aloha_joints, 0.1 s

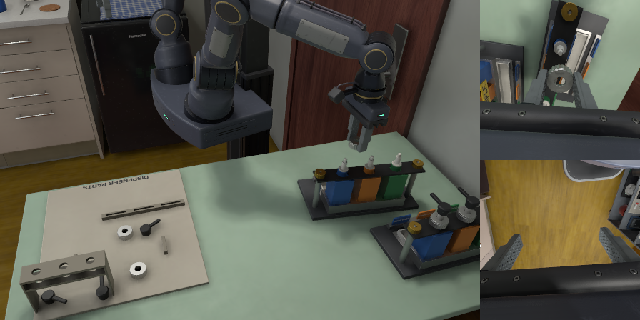R joints 20 -22 18 115 -13 86 -2, 251 -279 305, 0 0 -100, 0 100 0, 110. L joints 70 19 -63 81 30 75 39, -108 629 208, -1 0 -100, -15 -99 0, 35. Torso joints 533. Base. Camera 510 1196 775, -37 -69 -62, -88 47 1
[1.216, 0.327, -1.097, 1.407, 0.519, 1.317, 0.678, 0.32, 0.354, -0.389, 0.316, 2.002, -0.230, 1.492, -0.043, 1.00, 0.533, 0.000, 0.000, 0.000]

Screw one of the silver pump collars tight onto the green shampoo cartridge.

[1.457, 0.467, -1.066, 1.218, 0.669, 1.440, 0.732, 0.28, 0.354, -0.389, 0.317, 2.002, -0.231, 1.493, -0.042, 1.00, 0.533, 0.000, 0.000, 0.000]
